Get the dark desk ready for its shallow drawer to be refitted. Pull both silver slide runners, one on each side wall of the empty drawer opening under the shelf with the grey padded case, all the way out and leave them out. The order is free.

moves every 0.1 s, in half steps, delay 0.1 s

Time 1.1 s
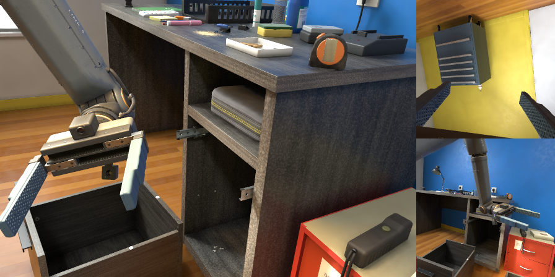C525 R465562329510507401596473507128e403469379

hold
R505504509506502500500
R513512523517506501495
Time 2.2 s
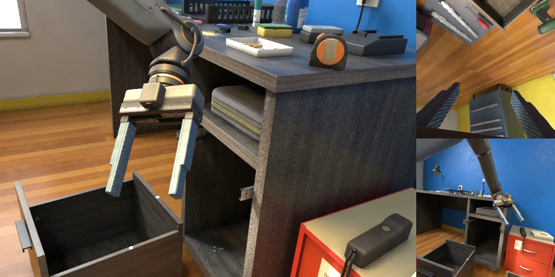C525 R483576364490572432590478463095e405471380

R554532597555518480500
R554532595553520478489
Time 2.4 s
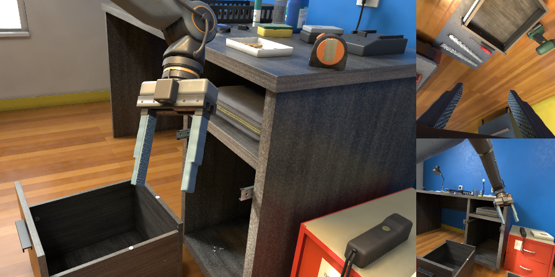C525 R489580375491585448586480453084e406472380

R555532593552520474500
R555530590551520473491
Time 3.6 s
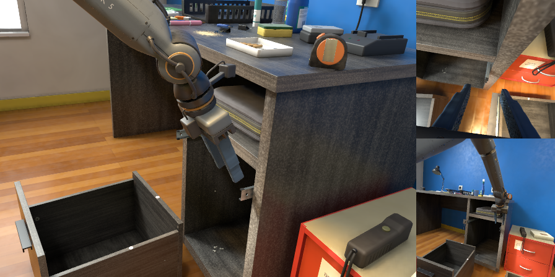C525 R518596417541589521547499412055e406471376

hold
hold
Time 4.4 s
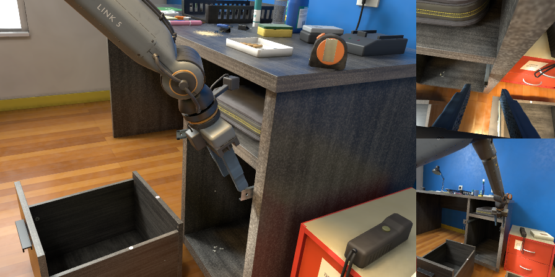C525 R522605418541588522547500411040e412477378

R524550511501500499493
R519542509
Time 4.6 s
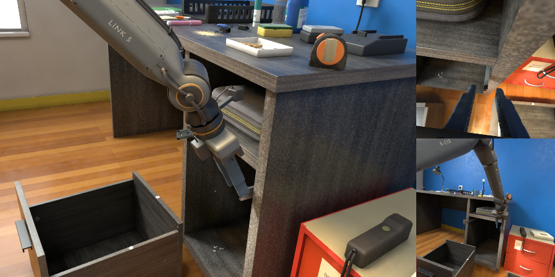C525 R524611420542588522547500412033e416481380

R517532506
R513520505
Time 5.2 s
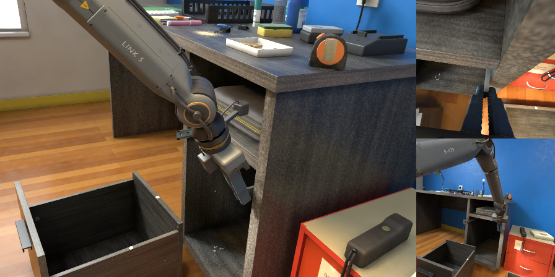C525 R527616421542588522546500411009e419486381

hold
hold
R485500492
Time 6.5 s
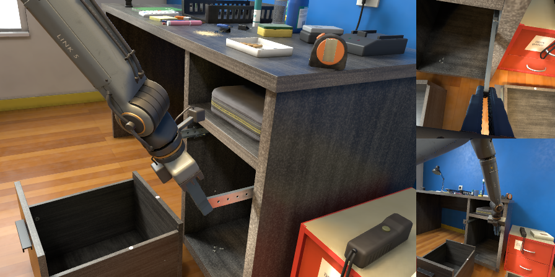C525 R505616409543588522546499411009e408473375

hold
hold
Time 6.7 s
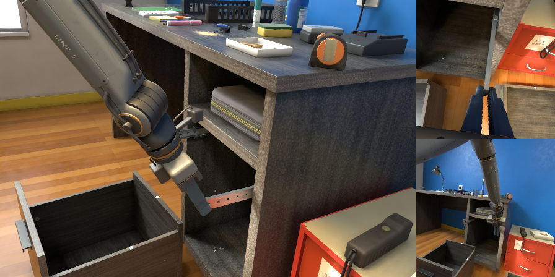C525 R504616409542588522546500411009e408473375

R496500498501500501536
R494500497
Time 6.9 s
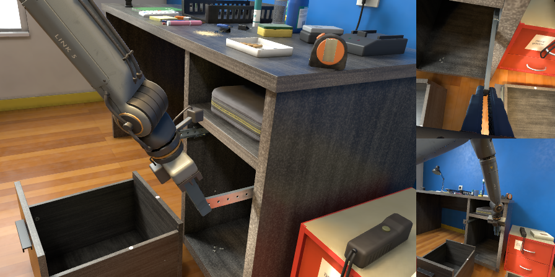C525 R504616409543588522546500411009e408473375

R492500497
R492496497
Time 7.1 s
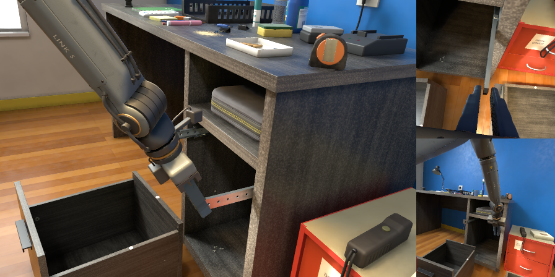C525 R503616408542588522546500411039e408472375

R489488494
R482478492
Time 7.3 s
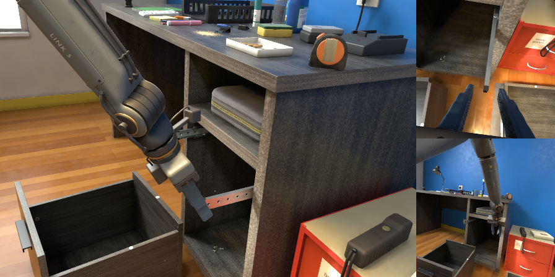C525 R502615408542588522546500411045e407471374

R473458495
R467442503
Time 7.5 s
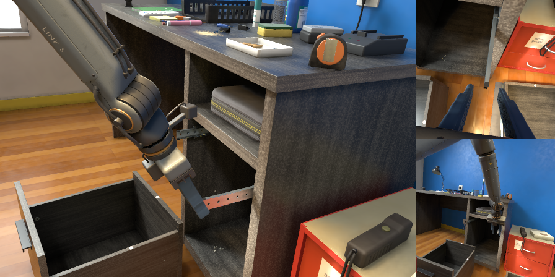C525 R499611407542588522546500411045e403468373

R469444534
R473458568
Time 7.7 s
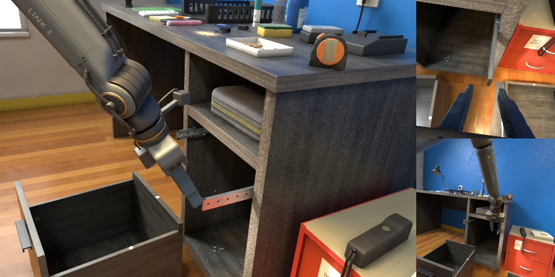C525 R496604410542588522546500411045e397464373

R479474592
R481486598
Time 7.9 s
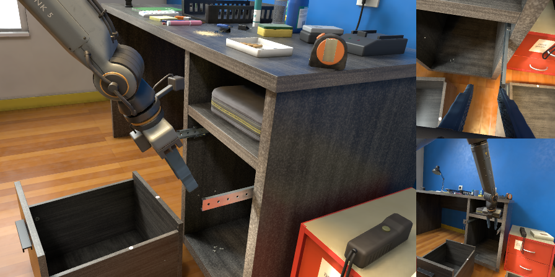C525 R493601420542588522546500411045e394463377

R481492601
R480492602500500500500
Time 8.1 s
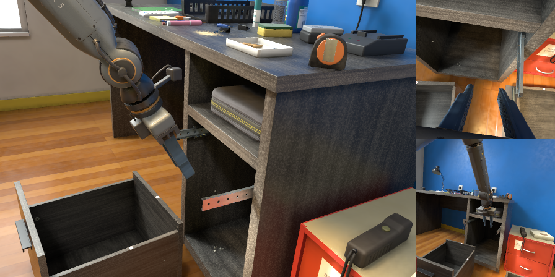C525 R491600431542588522546500411045e393464382

R477494602
R478496601
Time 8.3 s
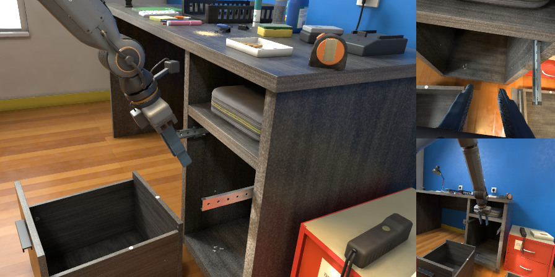C525 R489600442542588522547500411045e392465387

R477498602
R476500601
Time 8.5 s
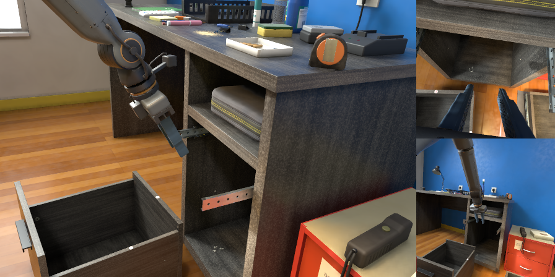C525 R486599453542588522546500411045e392466392

R476500601
R477500602
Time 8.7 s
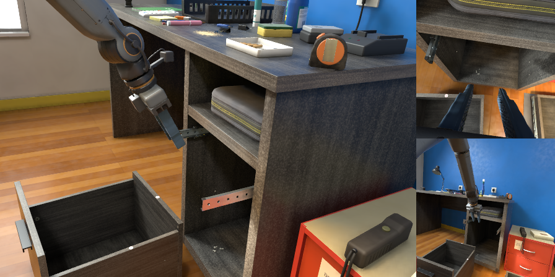C525 R484599464542588522546500411045e391468397

R477502602
R478504598
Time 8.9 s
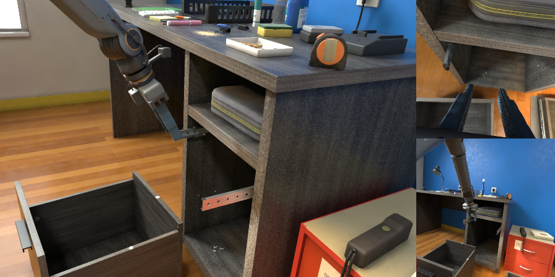C525 R481600476542588522546500411045e391471403

R480504591
R484504580
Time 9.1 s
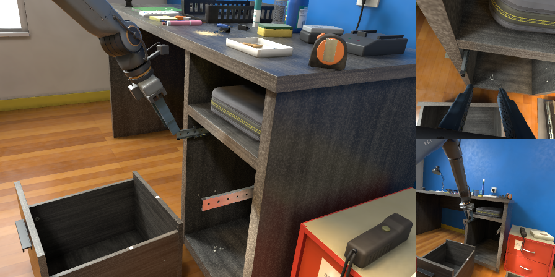C525 R479600486542588522546500411045e390474408

R487504560
R493504539
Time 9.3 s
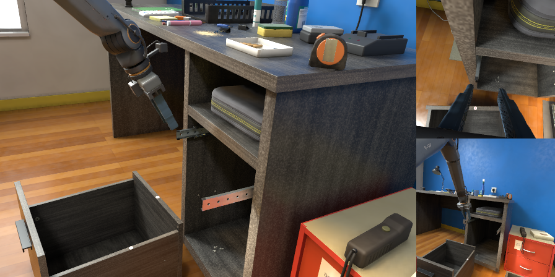C525 R477601493542588522546500411045e390477412

R498502518
hold
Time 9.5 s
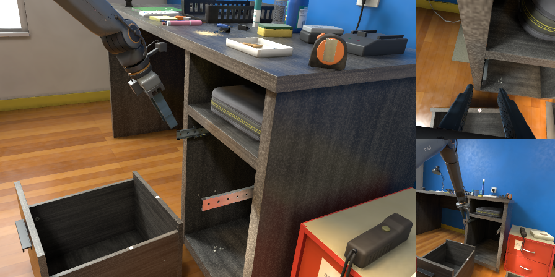C525 R477601495542588522546500411045e390478414

hold
hold
R507512505
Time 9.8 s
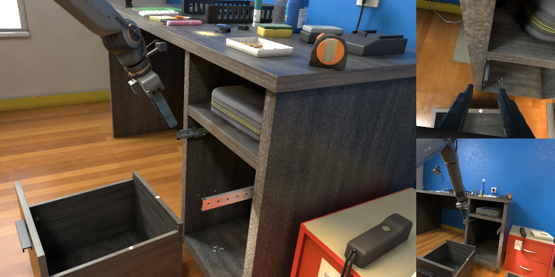C525 R477601495542588522547500412045e390478413

R514528509500498500492
R521544514
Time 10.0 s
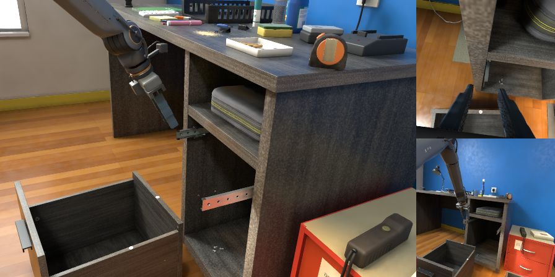C525 R478604496542588522547500412045e392480415

R526548517501500499489
R525548515
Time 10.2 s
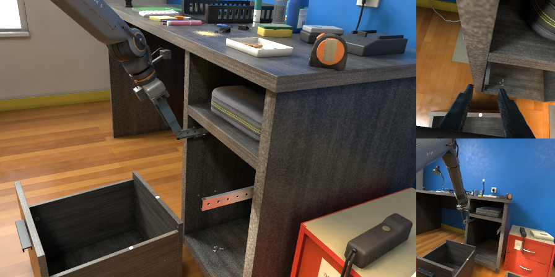C525 R481609498542588523547500412034e395485418

R521536511
R514524506
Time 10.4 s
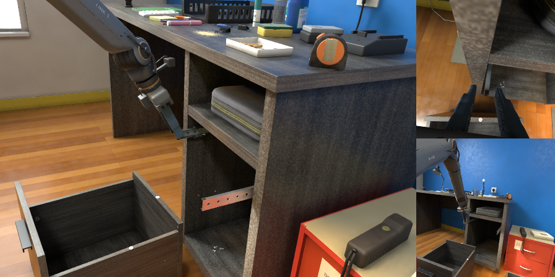C525 R483614499542588523547501412034e397488419

R508516503500500500466
hold
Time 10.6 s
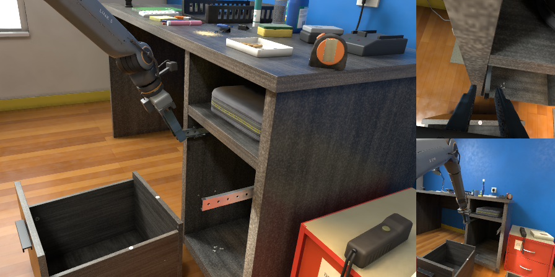C525 R484616500542588523547501412013e398490420

hold
hold
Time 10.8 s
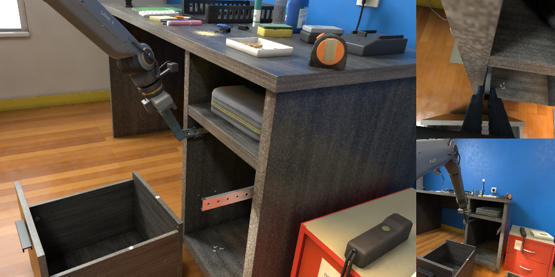C525 R485616500542588522547500412009e398490420

hold
hold
R486500494
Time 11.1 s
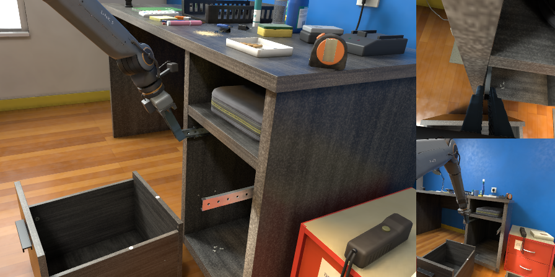C525 R485616500542588522547500412009e398490420

R471500486
R454500477
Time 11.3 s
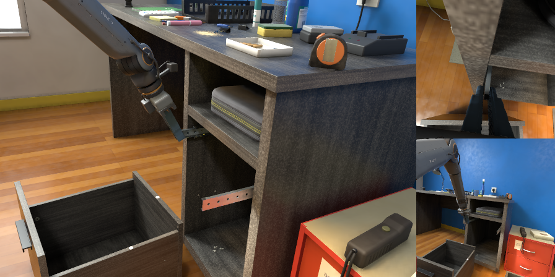C525 R483616499542588522547500412009e396488420

R443500470500500500500
R441500468
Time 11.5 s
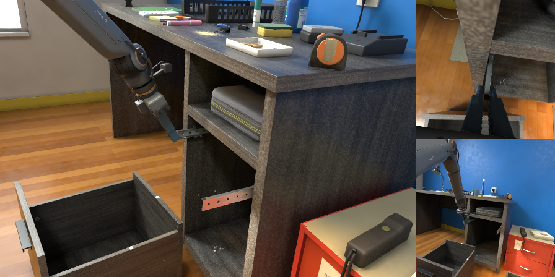C525 R477616496542588523547500412009e393484418

R446500471
R454500477
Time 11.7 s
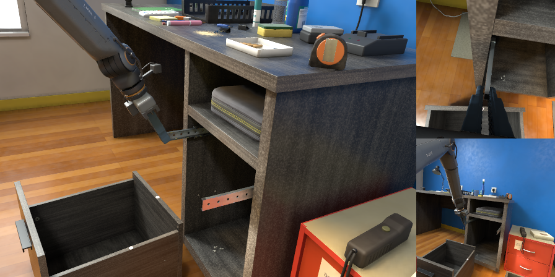C525 R471616493543587523547500412009e390481416

R463500480
R474500486
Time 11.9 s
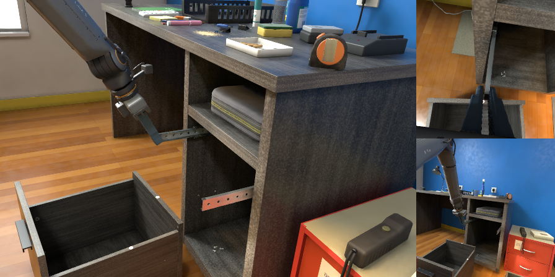C525 R466616490543588523547500412009e388478415

R486500491
R493500495
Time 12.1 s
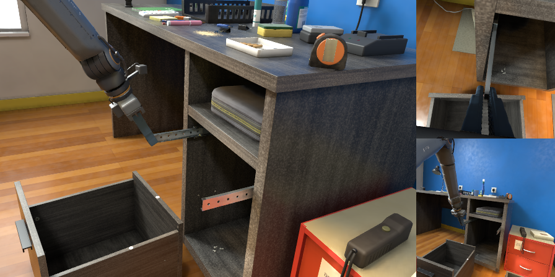C525 R464616489543588523547500412009e388478415

hold
hold
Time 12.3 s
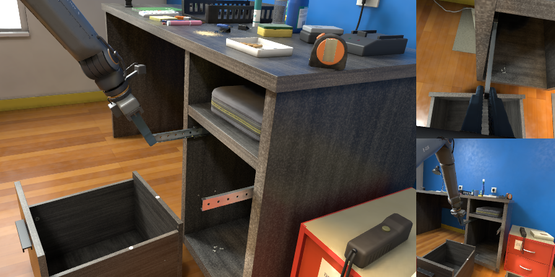C525 R464616489542588523547500412009e388478415

hold
R496500496500500500536
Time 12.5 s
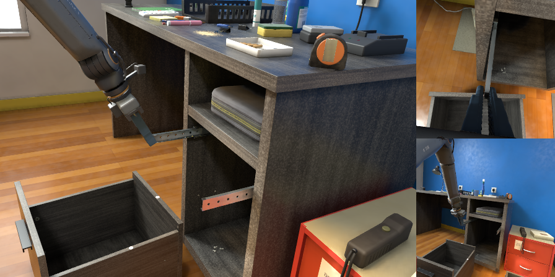C525 R464616489542588523547500412009e388477415

R495500494
R493502495
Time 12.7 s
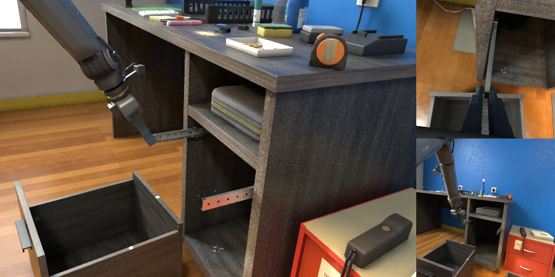C525 R463616489543587523547500412009e387477415

R492500494
R486492491
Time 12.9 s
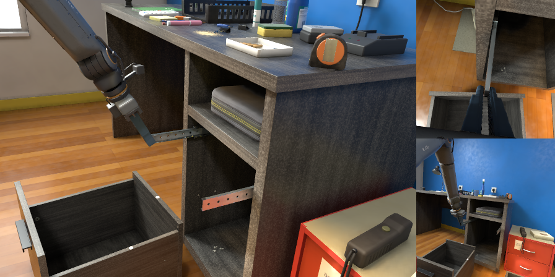C525 R463616488543588522547500412030e387477415

R483480491
R471466486
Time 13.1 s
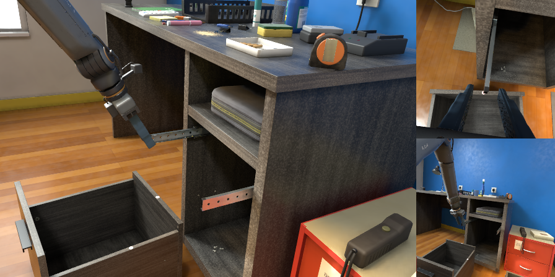C525 R461614487543588523547500412045e385475413

R461450481
R454440477
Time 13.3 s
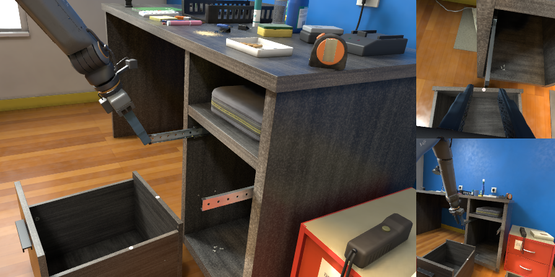C525 R457608485543587523547500412045e381470410

R453438475
R457436477
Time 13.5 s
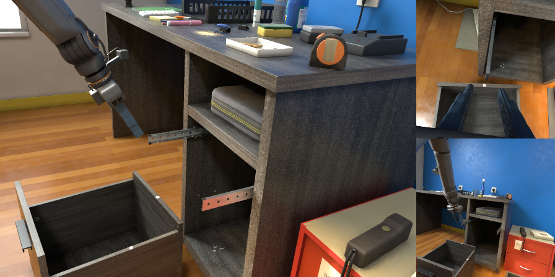C525 R451601482543587523547500412045e376465405

R463440480
R471456486
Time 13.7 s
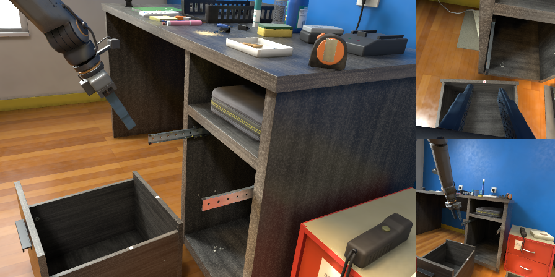C525 R447595480543587523547500412045e372461400

R481472491
R492488494
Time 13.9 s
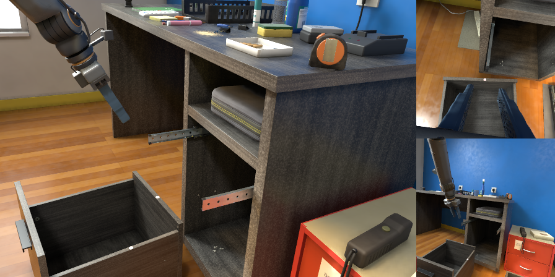C525 R445591479543588523547500412045e370459398

hold
R500500500
